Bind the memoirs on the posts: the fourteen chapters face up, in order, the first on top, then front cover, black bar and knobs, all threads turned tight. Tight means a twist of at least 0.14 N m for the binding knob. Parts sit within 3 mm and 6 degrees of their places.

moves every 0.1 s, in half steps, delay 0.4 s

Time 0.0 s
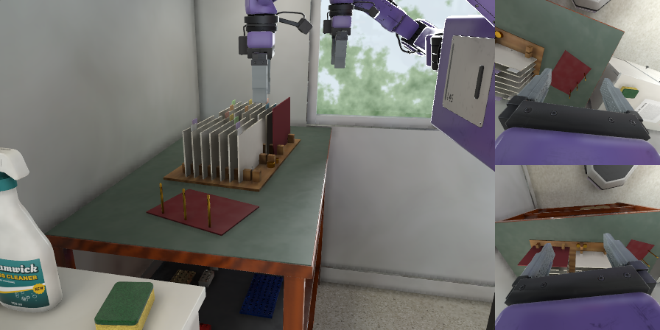C519 R565526543500600500487500401094e634509572 L507534462500600500487500401094e560465399

hold
R500494500 L500494500
R500480500e500482500 L500480500e500482500
R500462500e498464501 L500462500e500464500
R500446500e498450501 L500444500e500448500
R501436497e494446501 L501436497e502444499
R501438497e496446500 L502440499e502446499
R499446498e498448501 L500446500e500448500
R500458500e506448499 L500460500e498450501
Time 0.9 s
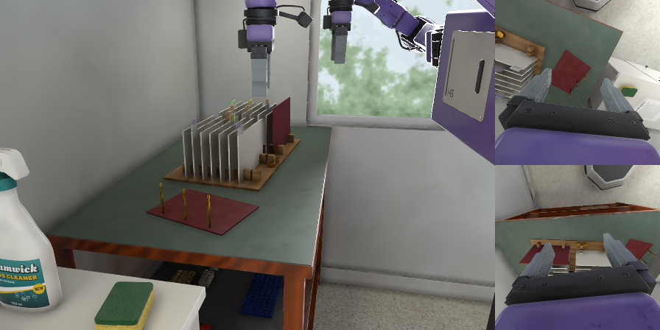C519 R565522544500600500487500401094e634506572 L506530463500600500487500401094e560462399

Re508462498 L500476500e498464501
hold
hold
hold
hold
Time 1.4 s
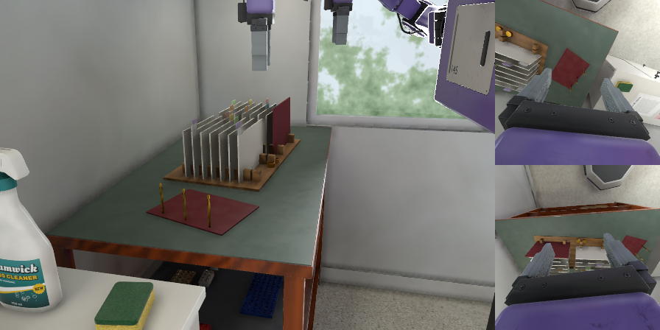C519 R565511543500600500488500401094e633495572 L507518462500600500487500401094e560451399

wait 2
R501498497
R503500492495498498500
R503504483489498496500
R504506473484496495500
R506508463477496494500
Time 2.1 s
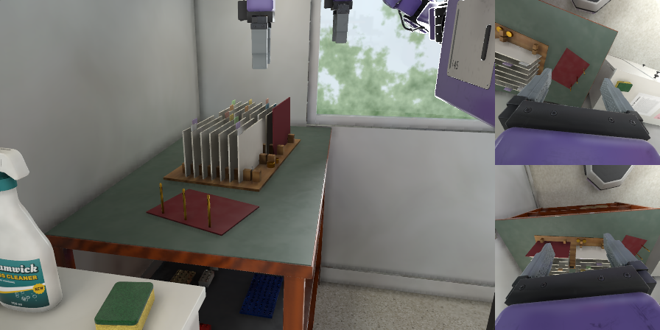C519 R565510543500600500487500401094e634492572 L507518462500600500487500401094e560448399

R509508451470494490500
R508506440463494489500
R508502431456494488500
R506496423448494490500
R505486417441496489500
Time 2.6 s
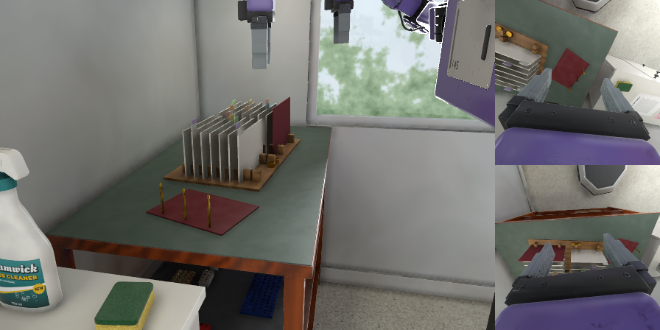C519 R565511540502600494489494401094e634492572 L507517462500600500487500401094e560448399

R501476412437498491500
R494466411431500492500
R483454412426504495500
R471442419422510496500
R455430428420518497500
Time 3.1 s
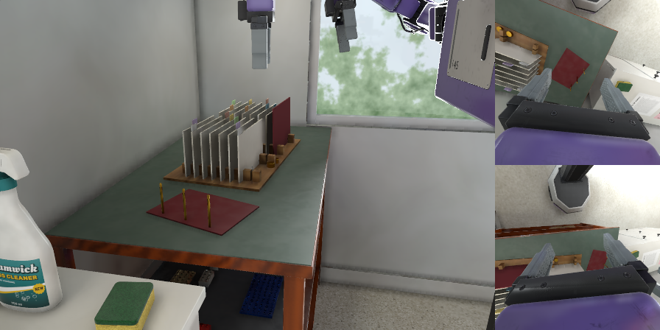C519 R567512526511593464492464407094e634493572 L507517462500600500487500401094e560448399

R437422442420526500500
R420418460419536503500
R402418482420546502500
R384426509424556500500
R368440539429566497500
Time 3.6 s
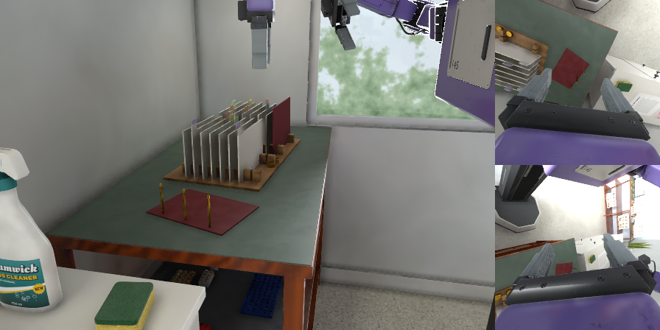C519 R563501506512556418486419443094e634494572 L507517462500600500487500401094e560448399

R355464568437574494500e504514500 Le499500498
R347490592445582487500
R347516610453584477500
R351538614454582462500
R360554605454574447500
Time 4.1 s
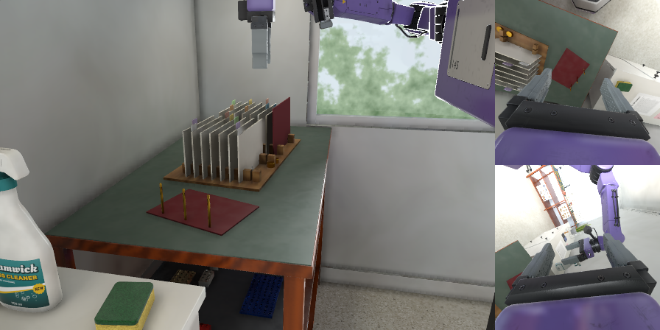C519 R541484502480501402478402504094e634495572 L507517462500600500487500401094e560448399

R372564584447564435500
R387574561442556424500
R403588539441548418500
R427604523443544412500e448486499 Le500500500
R450618512450540409500
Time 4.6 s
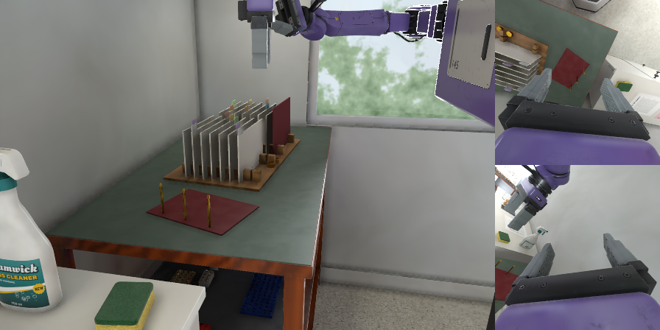C519 R509487524427479435477418552094e632497572 L507517462500600500487500401094e560448399

R473624509457540405500
R494628510470540403500e447462493
R513616522491536411500e451458491
R528600542511530419500e454454489
R544586561522526422500e460452487
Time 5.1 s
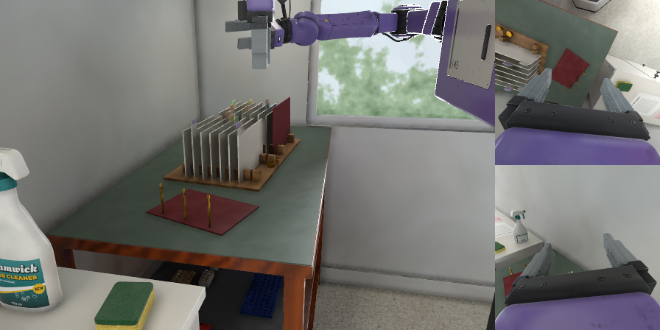C519 R489506533405510469467465588094e621496573 L507517462500600500487500401094e560448399

R556570573526524427500e463450485
R569554575527524428500e467450483
R579536573526522431500e471452483 L500498500
R584518565521524434500e475452481
R588504559516524438500e479452481
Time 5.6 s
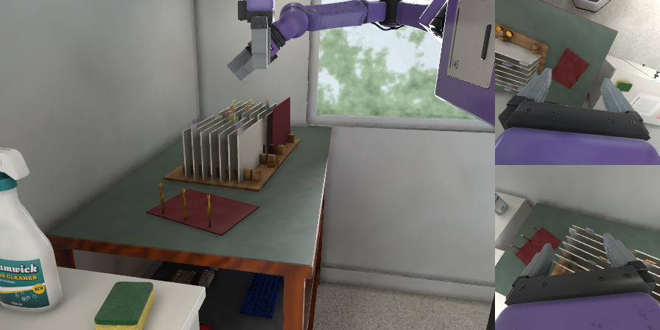C519 R490529538423562489478491597094e611488571 L507517462500600500487500401094e560448399

R588492550514526444500
R586482542513528449500
R581476533510528453500
R578472526508528458500
R570470519508528462500
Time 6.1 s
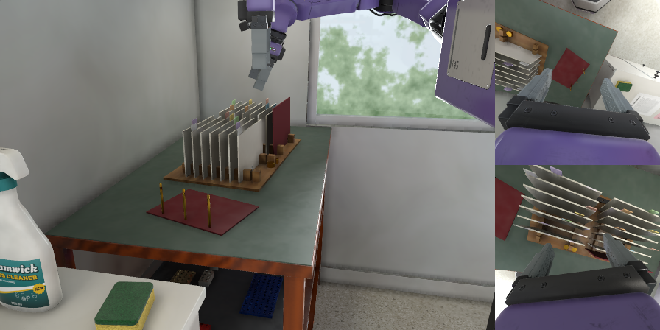C519 R508539555468594514489482598094e606477567 L507517462500600500487500401094e560448399

R563468513506526468500
R554470509506526472500e494478487
R547472505504522476500e496484491
R539476503504520480500
R531478500501516484500
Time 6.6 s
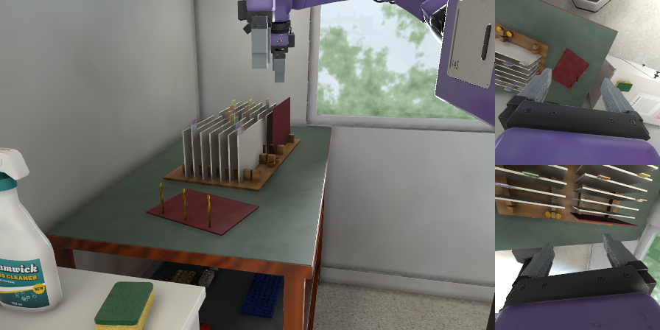C519 R524535562503597523501477597094e604469564 L507517462500600500487500401094e560448399

R522482500501512488500
R515486499500508491500
R509492500
R504496500501502497500
hold
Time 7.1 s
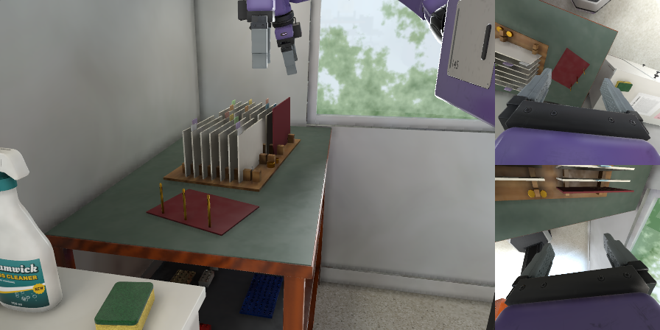C519 R536528564526594523514472595094e604465562 L507517462500600500487500401094e560448399

hold
B500500499
B500500493
B500500483
B500500471
R504502503 L502500504 B500500460
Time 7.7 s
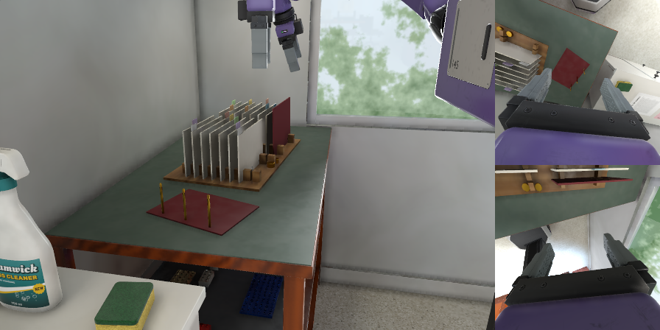C519 R538526564531592522517472594094e603463561 L507517462500600500487500401094e560448399

B500500451
R504500503 L502500504 B500500442
R503500501 B500500435
R503498501500502500500 L503498501 B500500428
L503498501 B500500423
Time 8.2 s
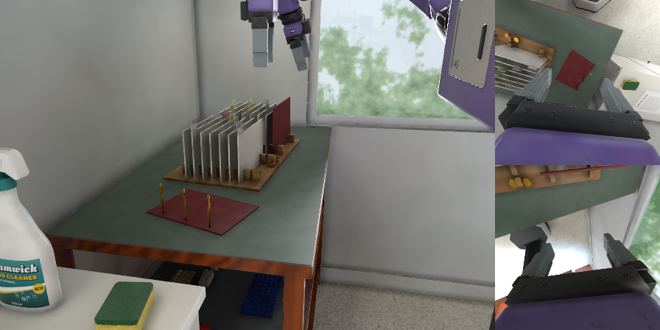C519 R547526570533592520524471593094e612463563 L509517471500600500480500402094e557448404

B500500419
B500500417
R502500499 B500500416
B500500417
B500500419
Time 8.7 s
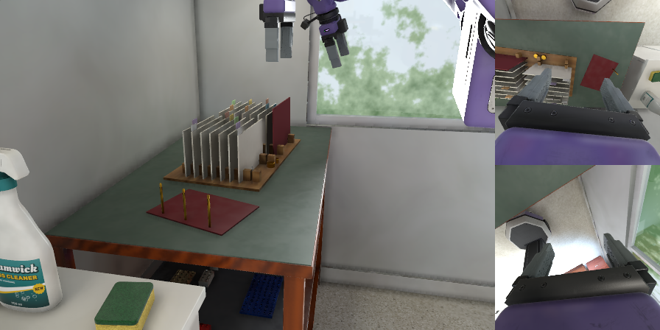C519 R582527587536592511546471584094e643463564 L521517501500600500458500409094e552448424

B500500423
B500500429
B500500436
B500500443
B500500452
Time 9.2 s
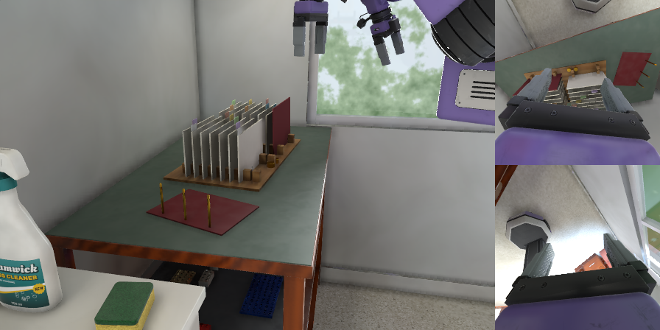C519 R629527596538592500569472567094e681464556 L545517532500600500433500426094e552448449

R497498499 L496500497 B500500462
R496498500 B500500473
B500500483
R493500499500498500500 L495500498 B502500494
B512500499
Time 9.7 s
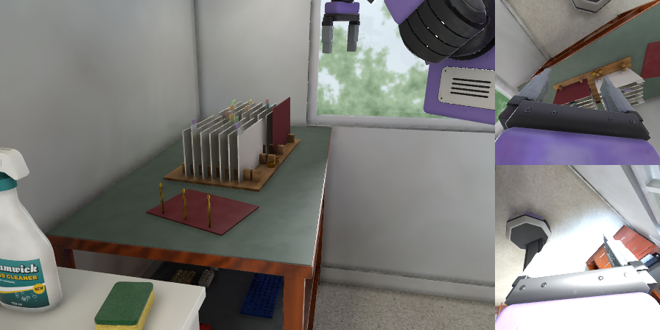C519 R665527593537592492582472550094e706464543 L569517549500600500418500443094e557448467

B527500501
B542500501
B551500501
R495506512 B553500501
B548500500
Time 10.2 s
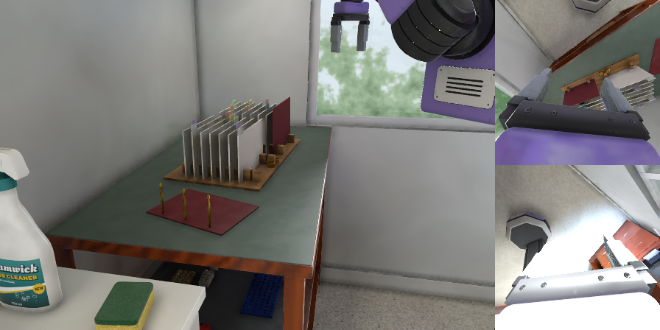C519 R672526592536593490584472546094e711463540 L574517553500600500415500448094e557448473

B536500500
B519500500
hold
hold
hold
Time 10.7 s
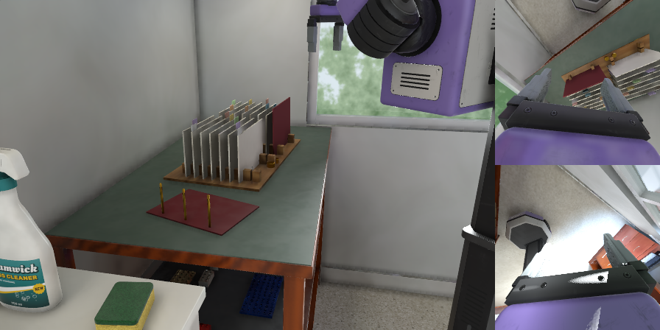C519 R658527615537592489584472546094e698463561 L560518576500600500415500447094e544448493

hold
hold
hold
hold
hold
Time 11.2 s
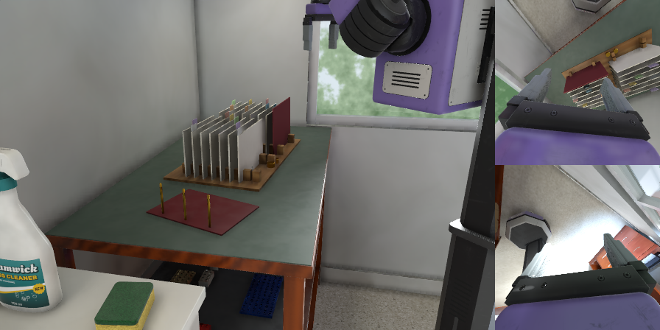C519 R657526617536593490584472546094e695463565 L558517577500600500415500447094e542448497

hold
hold
hold
B500500501
B500500506
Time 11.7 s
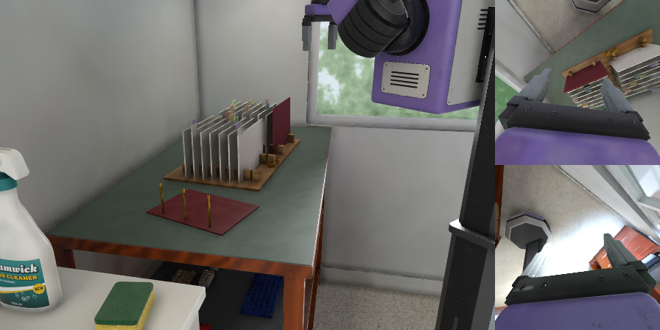C519 R656527617537593490584472546094e695463565 L558517578500600500415500447094e542448497

B500500516
B501500527
R496498500 B501500537
L493500499 B501500545
R494500501 B501500554
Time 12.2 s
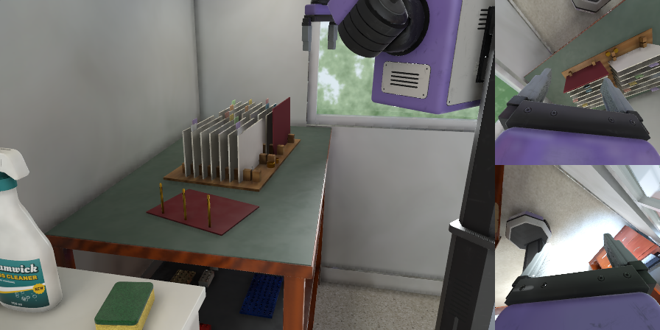C519 R656527618537593490584472547094e695463565 L557517578500600500415500447094e542448497

B501500562
B501500568
B502500574
B502500578
R497500499 L497502499 B502500582
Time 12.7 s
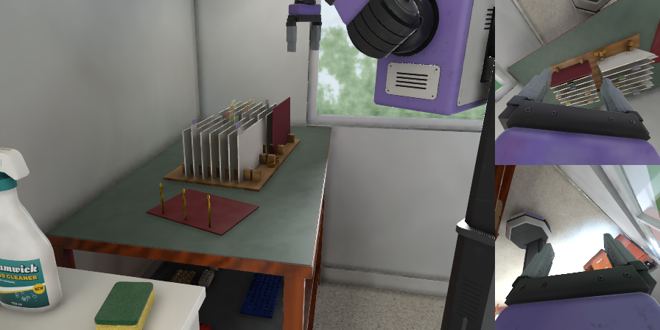C519 R633527622538593495577472558094e680463575 L542517569500600500423500436094e537448486

B502500584
L500500496 B502500585
B502500585
R501498497 B501500583
B502500580
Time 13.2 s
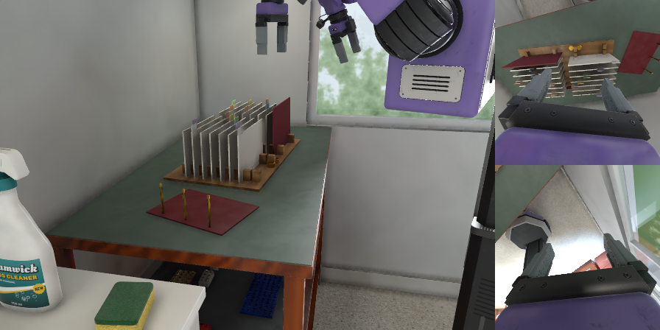C519 R590527621538592505559472576094e647463588 L516517545500600500443500418094e534448464

B502500576
B502500571
L501500502 B501500565
B501500557
R503498501 B501500548
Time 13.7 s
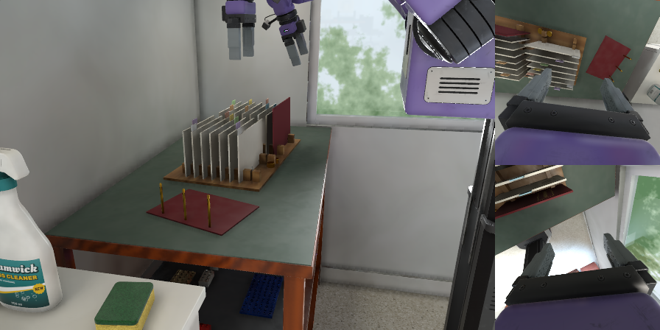C519 R543527605534592516533472590094e607463591 L495517511500600500470500405094e536448439

R504500503 B501500539
L502498504 B501500530
B500500521
R501500502 B500500510
R504500503 L502500504
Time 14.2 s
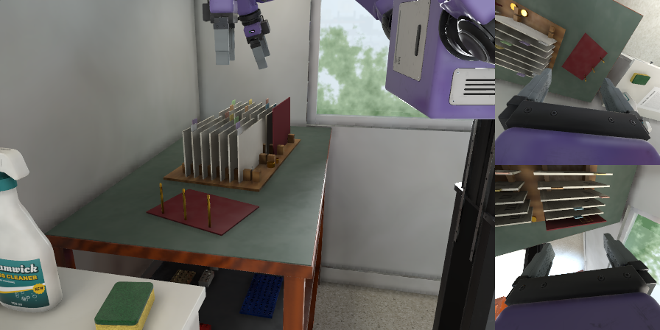C519 R513527586530592524512472595094e579463586 L487517483500600500492500400094e543448422

hold
hold
hold
hold
hold
